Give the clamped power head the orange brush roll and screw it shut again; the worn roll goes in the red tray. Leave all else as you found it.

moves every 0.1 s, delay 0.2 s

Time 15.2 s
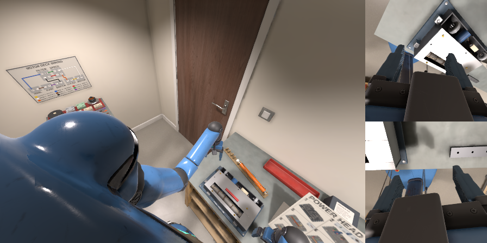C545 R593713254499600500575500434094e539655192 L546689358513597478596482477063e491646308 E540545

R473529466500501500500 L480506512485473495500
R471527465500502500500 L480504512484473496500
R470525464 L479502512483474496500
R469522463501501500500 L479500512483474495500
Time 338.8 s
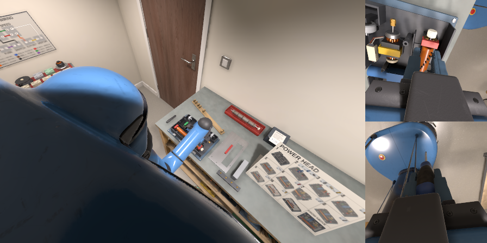C556 R559735214500600500566500425030e508635168 L529701345501600500437501422023e476653286 E544556

L490502531500482499500
L488502531500482499500
L486501531500482499500
L484501531500482499500
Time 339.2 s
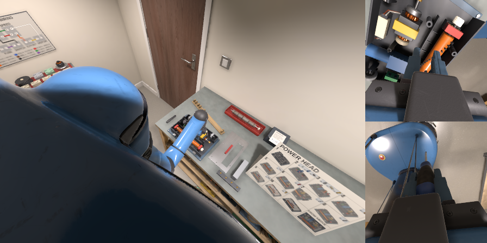C556 R559735213500600500566500425030e508635167 L525701359503600500461501408023e479652292 E544556

L483501530500482500500
L482500530501482500500
L481500530501482499500
L479500529500482499500
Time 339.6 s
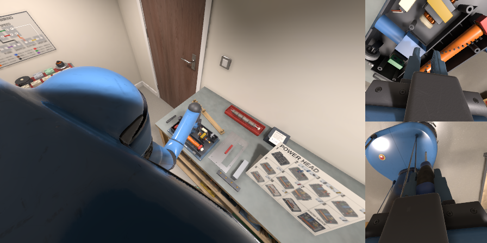C556 R559735214500600500566500425030e508635167 L517702372504600501488502401023e480650300 E544556

L477499528500482499500
L475499527501482499500
L474499527501481499500
L473498526500482499500
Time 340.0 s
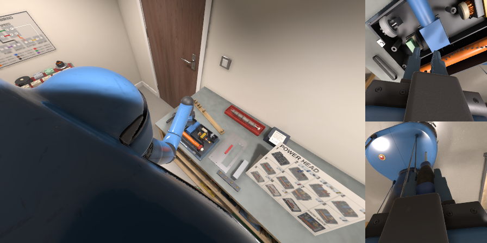C556 R559735214500600500566500425030e508635167 L507702385505600502516502401023e479648307 E544556

L471498525500482499500
L470498524501482499500
L469498523501482499500
L468498522500482499500
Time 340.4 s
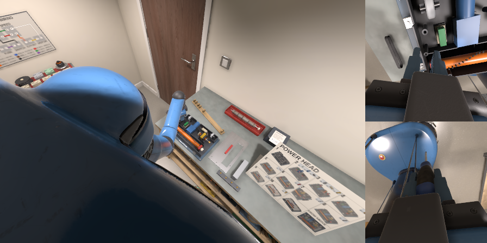C556 R559735213500600500566500425030e508635167 L495701396506600504543501410023e477645315 E544556

L468499520500483499500
L470505517500485499500
L474512515501487499500
L483526509501491500500
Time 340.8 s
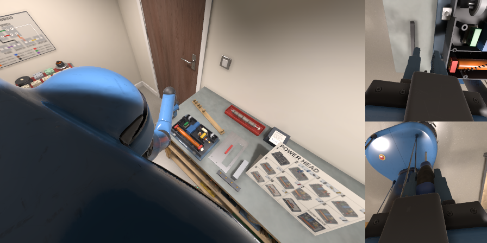C556 R559735214500600500566500425030e508635167 L481702405507600506564500423023e472642322 E544556

L492536503500496500500
L497526500500499500500
hold
hold
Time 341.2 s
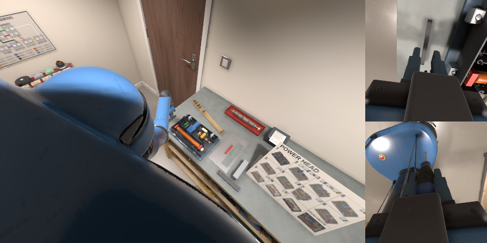C556 R559735213500600500566500425030e508635167 L476714407507600506571499429023e471640325 E544556

hold
L500500499
hold
hold
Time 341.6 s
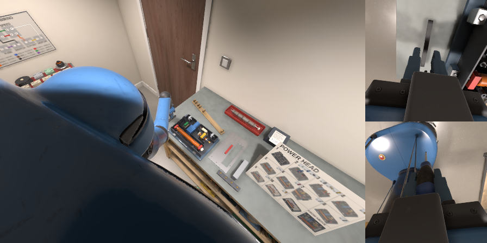C556 R559735214500600500566500425030e508635167 L476714407507600507571500429023e471640325 E544556

hold
L501500499
hold
L500500500
hold
L499506500
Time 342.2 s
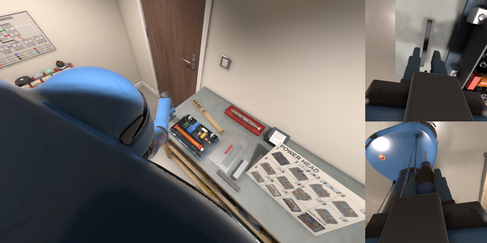C556 R559735214500600500566500425030e508635167 L476714407507600507571500429023e471641325 E544556

L498517500
L499521501
L500519501
L501512501
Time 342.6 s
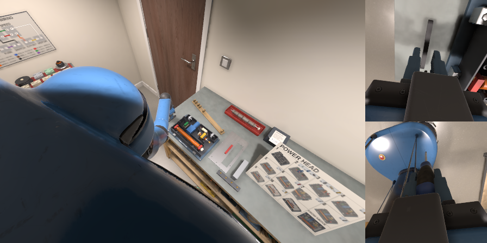C556 R559735214500600500566500425030e508635167 L475719407507600507571500429023e471639327 E544556

L500505500
hold
L500500499500499500500
L500499500500499500477
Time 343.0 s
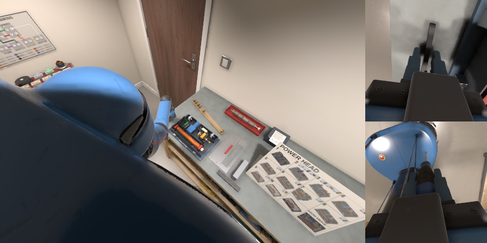C556 R559735213500600500566500425030e508635167 L475723407507600507571500429023e471638328 E544556

hold
L500500500
hold
hold
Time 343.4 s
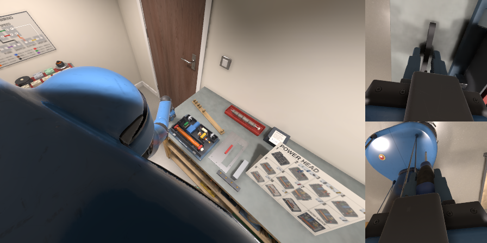C556 R559735214500600500566500425030e508635167 L475723407507600507571500430013e471638328 E544556

hold
L500499500
L500495500
L500490500
L500484500
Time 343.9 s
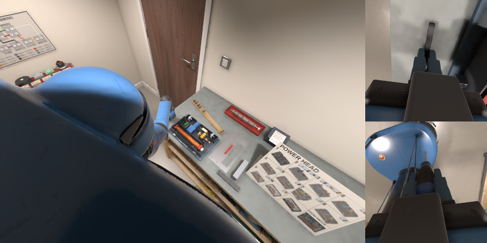C556 R559735214500600500566500425030e508635167 L476723407507600507571500430008e471639328 E544556

L500480500
L500487500
L500496499
hold
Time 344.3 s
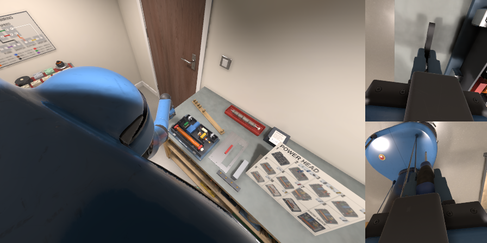C556 R559735214500600500566500425030e508635167 L476716408507600507571500430008e471640325 E544556

hold
L503479499
L508459496501500500500
L519461486
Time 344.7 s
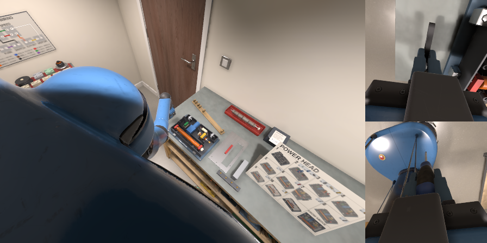C556 R559735213500600500566500425030e508635167 L476715407507600506571500430008e471641324 E544556

L530471476501499499500
L536476469502499498500
L536479464502500498500
L534480461502500498500
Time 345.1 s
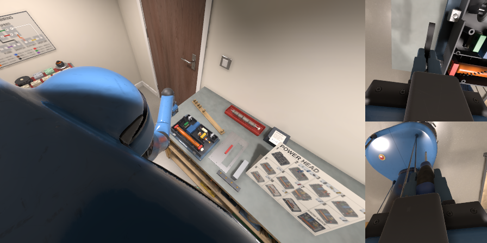C556 R559735214500600500566500425030e508635167 L485699400507599509572501430008e474646313 E544556

L531479459501499497500
L527477457501499497500
L524477456501500497500
L523480456
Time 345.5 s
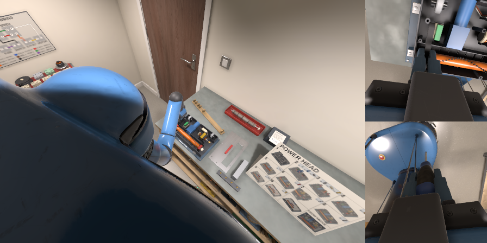C556 R559735213500600500566500425030e508635167 L499690383510599513573501431008e475651298 E544556

L523485459499500498500
L528496465498500499500
L534507471496500501500
L539516475494501502500
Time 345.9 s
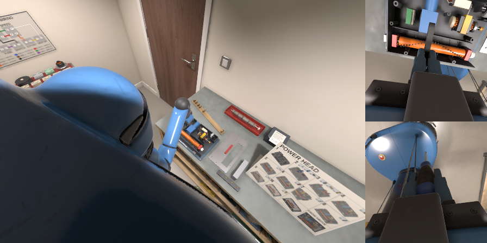C556 R559735214500600500566500425030e508635168 L510682365513598514573500431008e474653287 E544556

L543522476494501503500
L543524474495501504500
L541523471495501505500
L538523468496501506500
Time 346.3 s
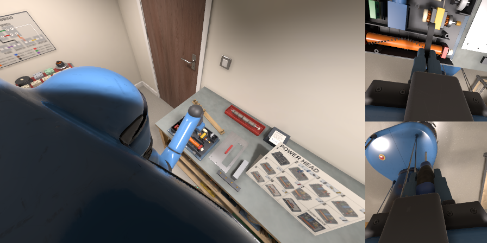C556 R559735213500600500566500425030e508635167 L527690353508599506572498431008e478652288 E544556

L534521468497501505500
L521513480498501503500
hold
L500500500
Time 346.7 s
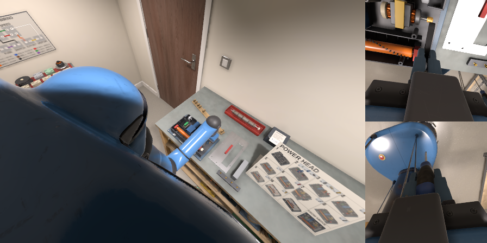C556 R559735214500600500566500425030e508635167 L543699340500600501571501429008e483652289 E544556

hold
hold
hold
hold
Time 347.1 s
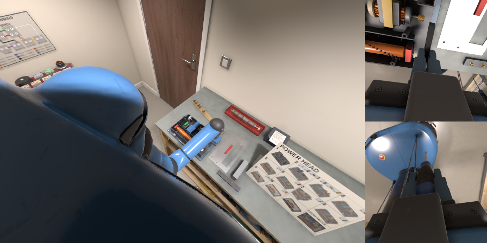C556 R559735213500600500566500425030e508635167 L543700340500600500571500429008e483652289 E544556

L501499500
hold
L500500501
hold
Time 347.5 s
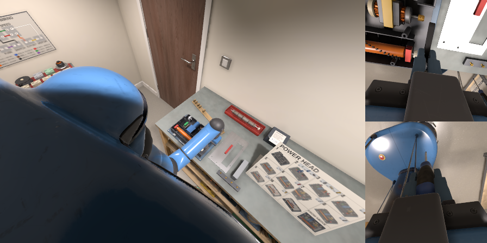C556 R559735214500600500566500425030e508635167 L543699340500600500571500429008e483652289 E544556

hold
L500511499
L500522499
L499525499
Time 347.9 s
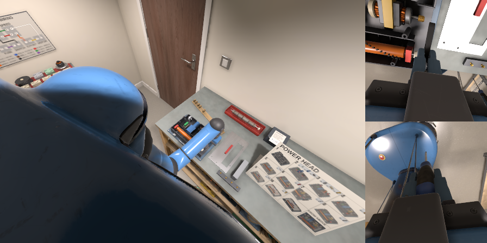C556 R559735214500600500566500425030e508635167 L543700340500600500571500429008e483652289 E544556

L499523500500500499500
L499520500
L499516501
L497509502
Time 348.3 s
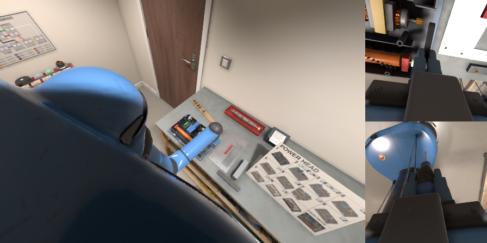C556 R559735214500600500566500425030e508635167 L543711340500600500571500429008e482652288 E544556

L496502504
L496499505
L496499504
L497500502
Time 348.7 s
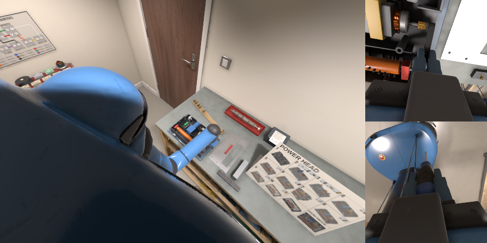C556 R559735214500600500566500425030e508635167 L542714341500600500571500429008e482652289 E544556

hold
hold
hold
L497499503
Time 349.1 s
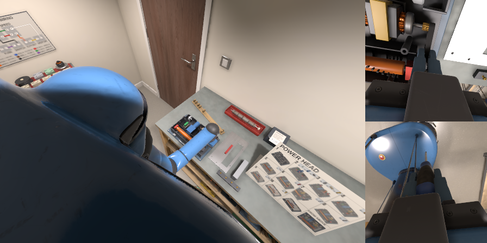C556 R559735214500600500566500425030e508635167 L541714342500600500571500429008e481652289 E544556

L495500505
hold
hold
L500499500
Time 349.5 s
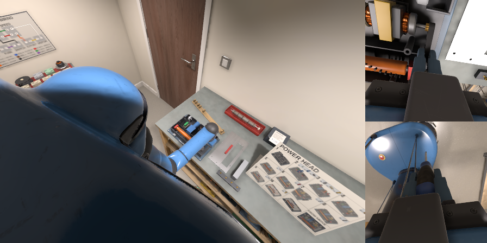C556 R559735214500600500566500425030e508635167 L540714343500600500571500429008e481652289 E544556

hold
L500500500500500500510
hold
hold
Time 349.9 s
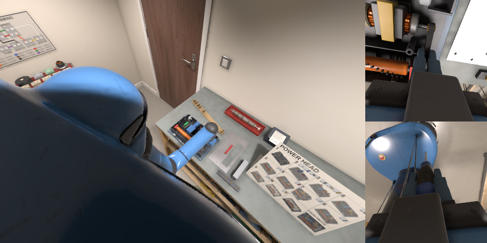C556 R559735214500600500566500425030e508635167 L540714343500600500571500429008e481652289 E544556

hold
L500497500
L500486500
L501475499500500500524
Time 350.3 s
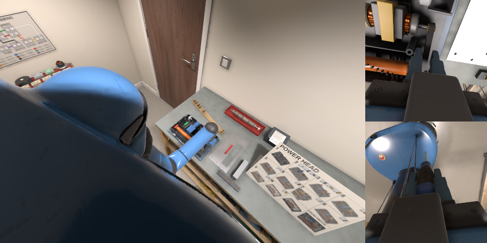C556 R559735214500600500566500425030e508635167 L540714343500600500571500429018e481652289 E544556

L506470498
L513471496
L527483490
L541494484
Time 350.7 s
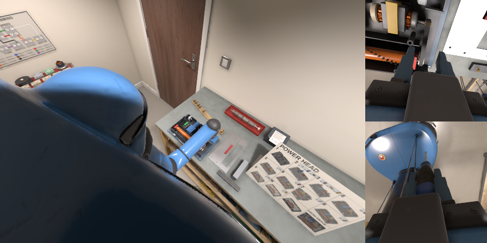C556 R559735214500600500566500425030e508635167 L543702342500600500571500429042e483652290 E544556

L548500478
L548501474
L546501470
L544500467
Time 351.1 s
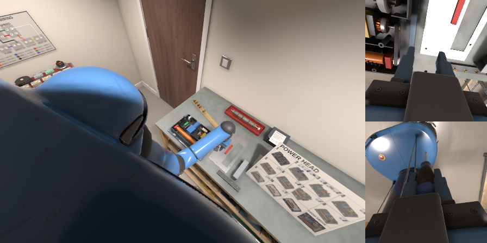C556 R559735213500600500566500425030e508635167 L562701333500600500571500429042e493649292 E544556

L541499465
L538498463
L536499461
L532502463
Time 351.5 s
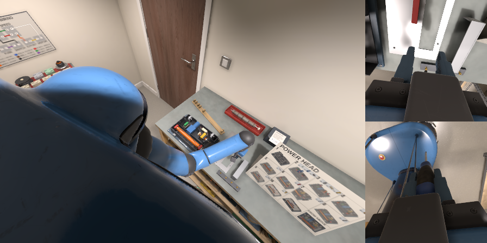C556 R559735214500600500566500425030e508635167 L581701318500600501571501429042e505645291 E544556

L523514471
L515524480
L506518490
hold
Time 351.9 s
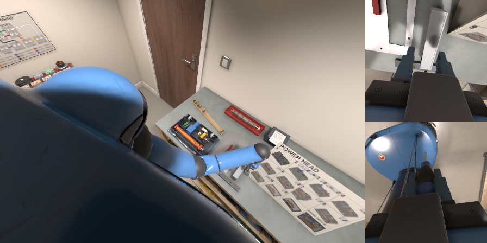C556 R558735214500600500566500425030e507635168 L591707305500600501571501429042e513642288 E544556

hold
hold
hold
hold
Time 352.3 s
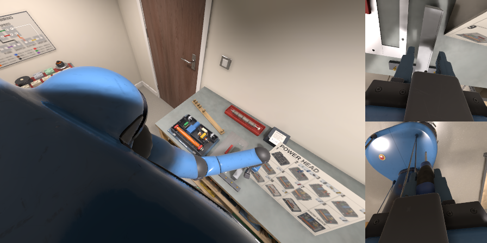C556 R559735213500600500566500425030e508635167 L592708304500600500571500429042e514641287 E544556

L500510500
L500519500
L500519500500501500500
L500514500
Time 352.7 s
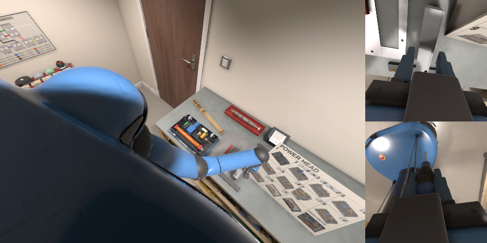C556 R559735214500600500566500425030e508635167 L592712304500600500571500429042e514641288 E544556

L501507500
hold
L500499500
L499499500500500500460
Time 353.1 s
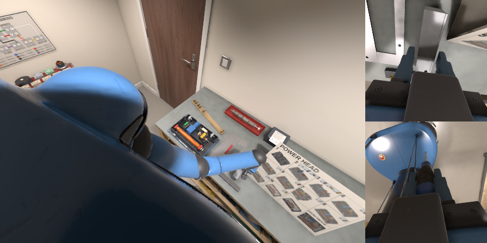C556 R559735214500600500566500425030e508635167 L592716304500600500570500429042e515641288 E544556

L500500500500500500460
L500500500500500500460
hold
L500500500500500500469
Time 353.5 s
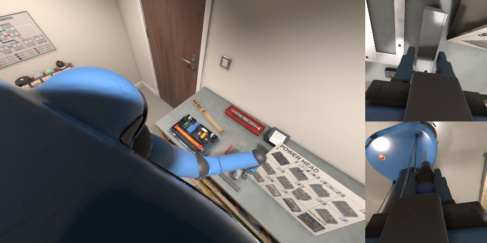C556 R559735214500600500566500425030e508635167 L592716304500600500570500429031e515641288 E544556

hold
L500499500
L500495500
L500489500
L500484500
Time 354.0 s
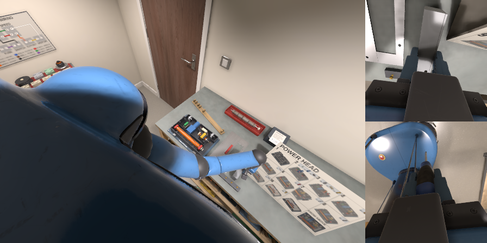C556 R559735214500600500566500425030e508635167 L592715304500600500570500429030e515641288 E544556

L500481500
L499487500
hold
hold
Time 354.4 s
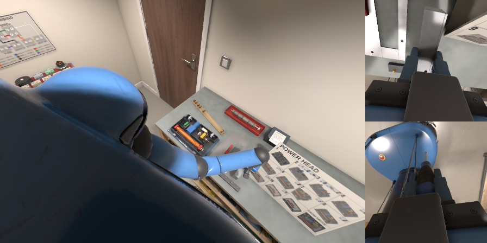C556 R559735214500600500566500425030e508635167 L592709304500600500570500429030e514641288 E544556

hold
L500479501
L498460503
L489464510
L479477519
